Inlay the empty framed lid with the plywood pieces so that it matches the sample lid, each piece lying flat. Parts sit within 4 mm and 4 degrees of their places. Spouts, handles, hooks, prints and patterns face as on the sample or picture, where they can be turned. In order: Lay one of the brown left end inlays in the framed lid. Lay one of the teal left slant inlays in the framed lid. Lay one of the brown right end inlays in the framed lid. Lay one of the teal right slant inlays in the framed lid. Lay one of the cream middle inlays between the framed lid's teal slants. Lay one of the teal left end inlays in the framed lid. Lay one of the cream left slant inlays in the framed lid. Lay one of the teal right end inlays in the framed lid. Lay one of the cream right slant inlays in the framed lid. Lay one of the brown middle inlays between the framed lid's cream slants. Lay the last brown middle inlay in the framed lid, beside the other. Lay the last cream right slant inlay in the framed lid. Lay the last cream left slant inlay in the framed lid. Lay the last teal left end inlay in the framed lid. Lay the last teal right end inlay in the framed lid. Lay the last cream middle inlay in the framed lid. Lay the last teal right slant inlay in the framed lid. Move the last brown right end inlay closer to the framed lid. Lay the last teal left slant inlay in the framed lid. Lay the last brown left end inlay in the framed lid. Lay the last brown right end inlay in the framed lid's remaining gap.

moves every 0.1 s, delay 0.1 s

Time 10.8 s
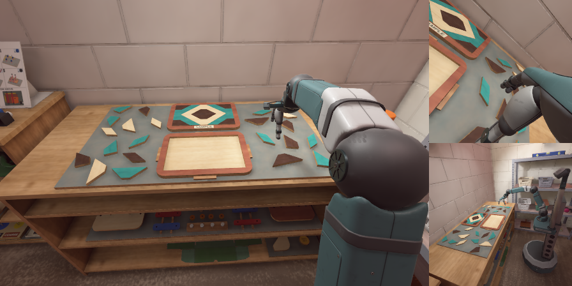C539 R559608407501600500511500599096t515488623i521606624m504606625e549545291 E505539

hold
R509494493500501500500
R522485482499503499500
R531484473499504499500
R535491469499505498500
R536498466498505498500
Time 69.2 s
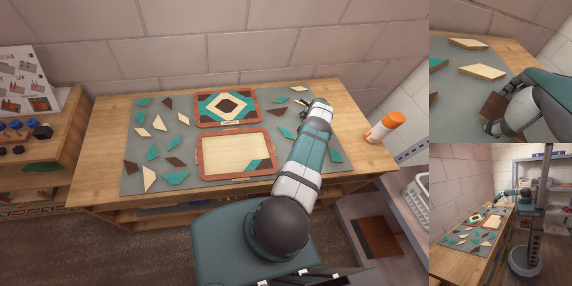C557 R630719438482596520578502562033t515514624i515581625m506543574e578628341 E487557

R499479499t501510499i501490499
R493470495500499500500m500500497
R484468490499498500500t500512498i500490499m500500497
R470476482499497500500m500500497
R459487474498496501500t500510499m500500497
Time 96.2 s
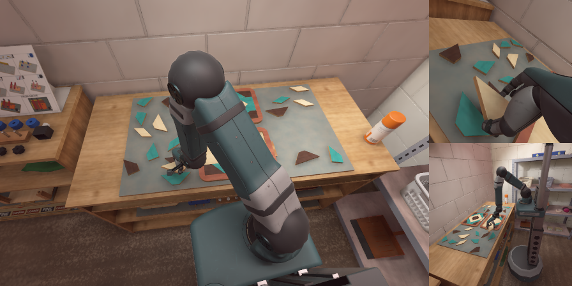C557 R461697345483598487460506592033t517515624i514581626m506545563e492558318 E487557

R555500509500509495500
R555501509499509495500
R556502510499510495500
R556503511499511495500
R556504511498511495500
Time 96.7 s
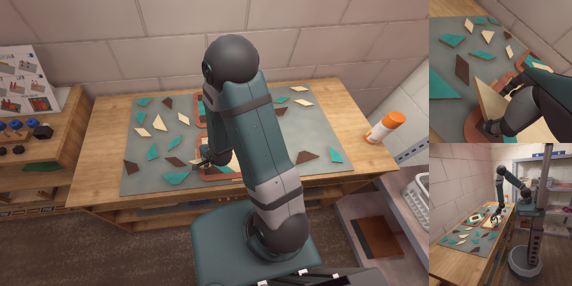C557 R490697349489599488477509597033t516515624i515581625m506545563e507555326 E487557

R556505510498511495500
R557506509498512496500
R556511508498512496500
R550516508498510496500
R532523506498506498500
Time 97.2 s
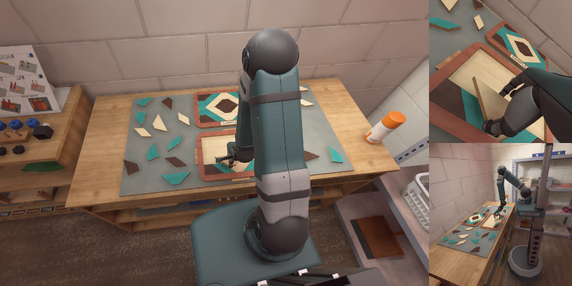C557 R519701353493599486499514599033t516515624i515581625m506545563e526557333 E487557

R514526503499503499500
R505517501
R502506500
hold
hold
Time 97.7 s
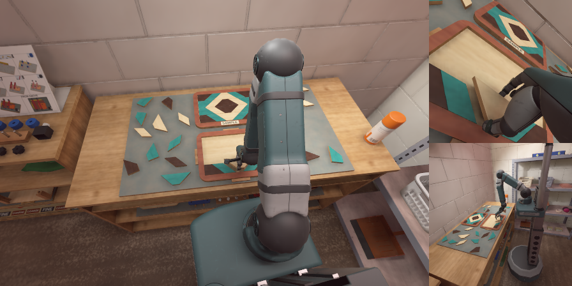C557 R527710355494599484506516599033t516515624i515581625m506545563e532566340 E487557

R499507500501499499500
R499514499
R499514499500499500500
R499511500
R500506500
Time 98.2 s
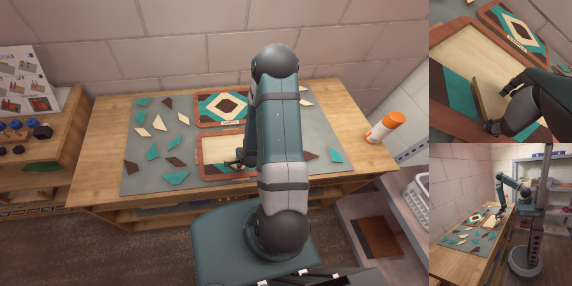C557 R527714354495599485504515599033t516515624i515581625m506545563e532571343 E487557

hold
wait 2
Rt499505500i500495500
Rt501500500i500499500
Rt500498500i500502500
Rt500496500i500504500
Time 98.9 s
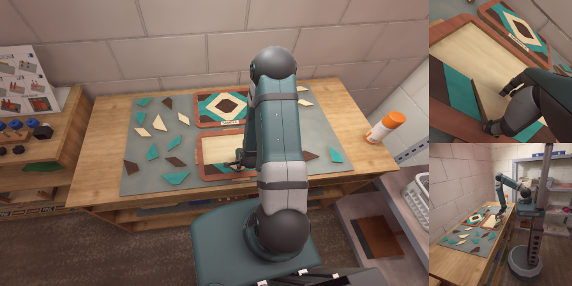C557 R527716355495599485504515599035t516513625i515582626m506545563e531572344 E487557

Rt500496500i500505500
hold
Rt500497500i500501500m500499505
Rm500500506
R500500499m500500506
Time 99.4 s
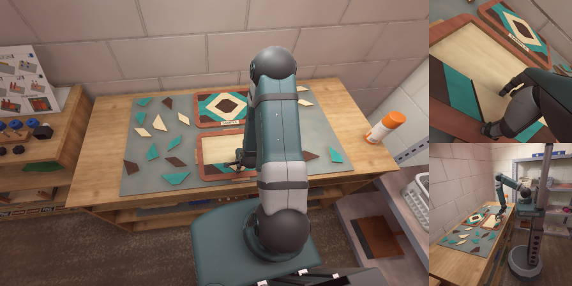C557 R527716355495599485504515599041t516508625i515586626m506544567e531572344 E487557

R500500497t499499500m500500506
R500500496m500499505
R500499496
R500500497
hold
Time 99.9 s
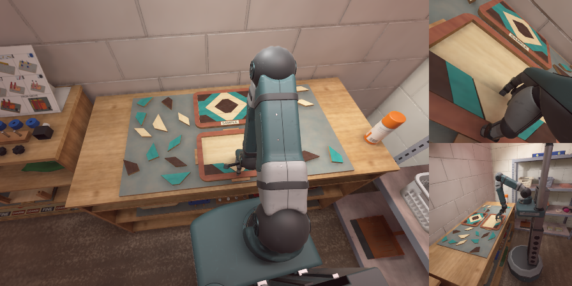C557 R526716353495599485504515599042t515507625i515586626m506543573e531572344 E487557

R500500499
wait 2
R500499502t500502500i500497500
R500497504t501507500i501493500m500500498
R500488503t501508500i501492500m500500497
R502479501500501500500t500498500i500502500m500500501
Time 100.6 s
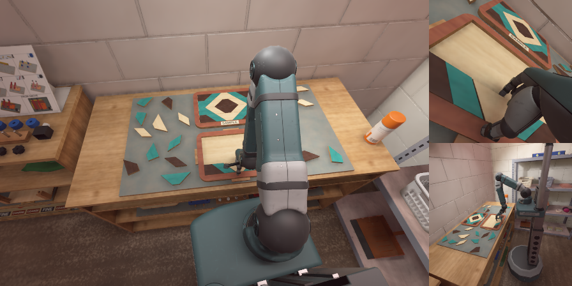C557 R526715353495599485504515599039t515509625i515584626m506543573e531572343 E487557

R513478500501506501500i500506500
R525482502502512502500i499506500
R533488503503516503500i500502500
R536492503503518503500
R537494502504518503500
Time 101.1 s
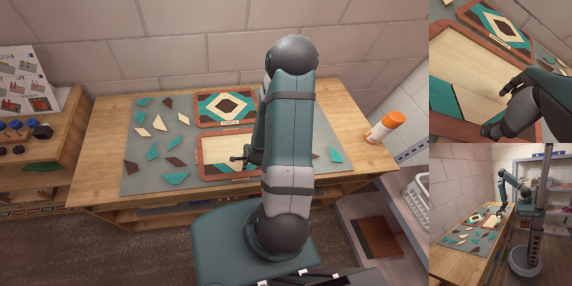C557 R537705355489599490523512597042t515508625i515586626m506543574e542562336 E487557

R537496502504518503500
R538497502504518503500
R539497502504517502500
R540497502504517502500
R541498502505518502500
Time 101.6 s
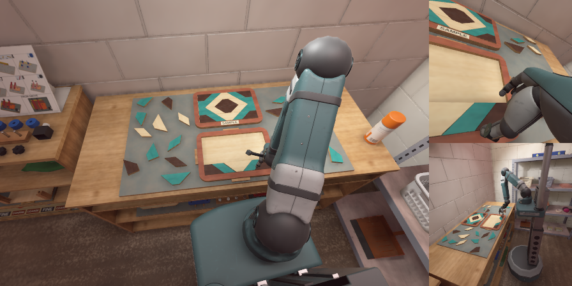C557 R554703356482598501550508586042t515507625i515586626m506543574e554562334 E487557

R542498501505518502500
R543498501505517502500
R543499502505517502500
R544500502506517502500
R546500502506517502500
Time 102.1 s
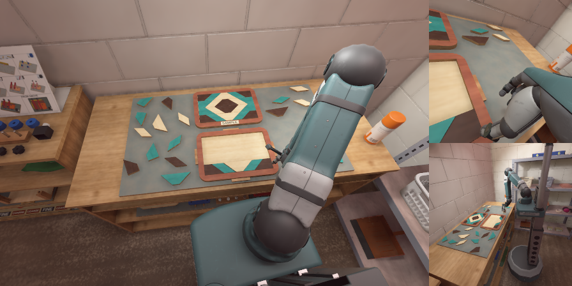C557 R576702359480597516575504566042t515507625i515586626m506543574e568563329 E487557

R547500502506517502500
R549500501507517502500
R550501501508517501500
R551502502508516501500
R553502502508516501500
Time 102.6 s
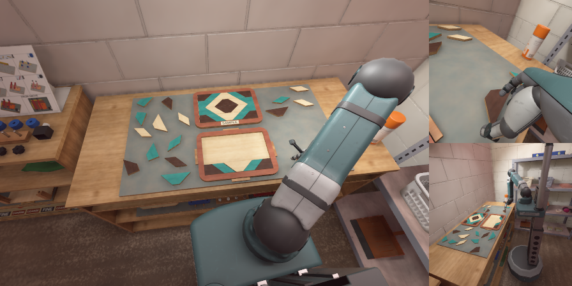C557 R602702361484593534592501538042t515507625i515586626m506543574e580567324 E487557

R553503502508516501500
R553503502508515501500
R553505502508514501500
R553506502509514501500
R552508502509513501500
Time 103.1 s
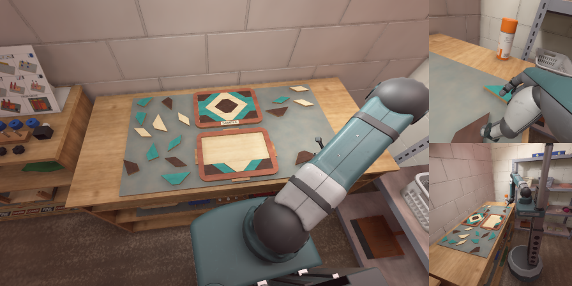C557 R630704364494586551599501511042t515507625i515586626m506543574e591574319 E487557

R549511502508512500500
R535518501506508500500
R518522499503504500500
R507515498
hold
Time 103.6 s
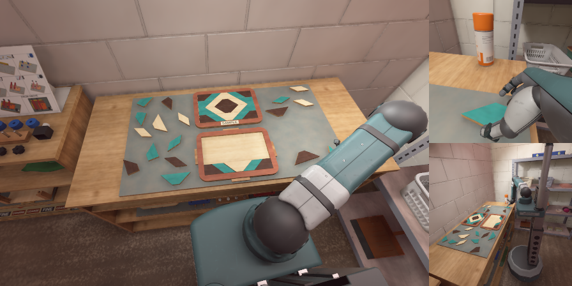C557 R651713365503579562600502493042t515507625i515586626m506543574e600589317 E487557

R501500499
hold
R500502500
R499508499
R499515498500500500500
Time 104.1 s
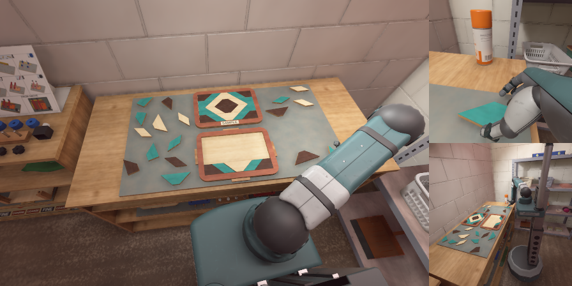C557 R652714365503579562600502493042t515507625i515586626m506543574e601591317 E487557

R500516499
R500512500
R500506500
hold
hold
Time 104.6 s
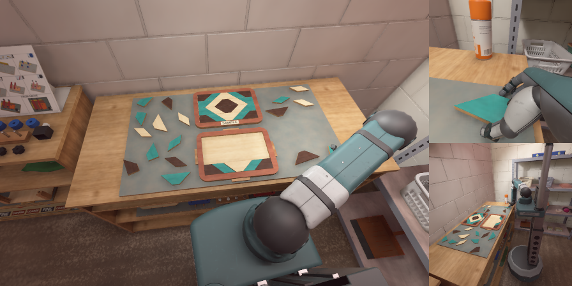C557 R652719365503579562600501493042t515507625i516586626m506543574e602595318 E487557

Rt500504500i499496500
hold
R499501500
Rt500503500
Rt500503500
hold
Rt500503500i500501500
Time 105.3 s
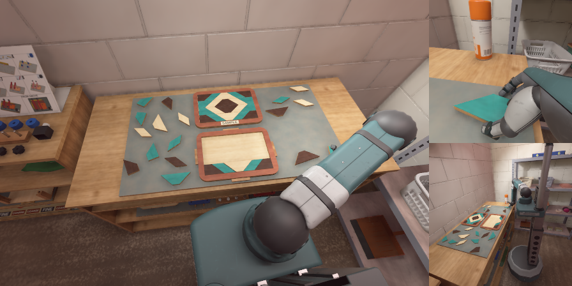C557 R652719365504579562600501493038t516511625i516585626m506543574e602595318 E487557

Rt499500500i500499500
Rt500504500i500495500m500500499
Rt500507499i500491499m500500497
R499501500499499500500t500509499i500489499
R500500501494496500500t500510499i500489499m500500497
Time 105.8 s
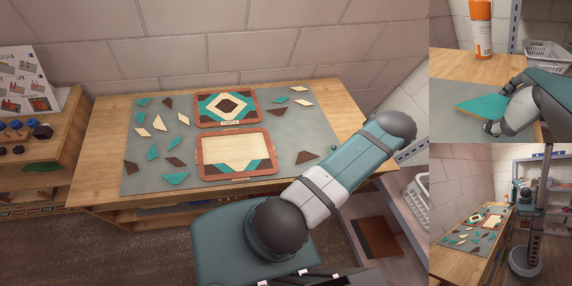C557 R652719365504579562600501493032t516515624i516583625m506543572e602595318 E487557

R500499502489492501500t499510499i500489500m500500497
R500499502492494501500m500500497
Ri501488499m500500497
Rt501510499m500500497
hold
R499501501499499500500t500508499i500492499m500500497
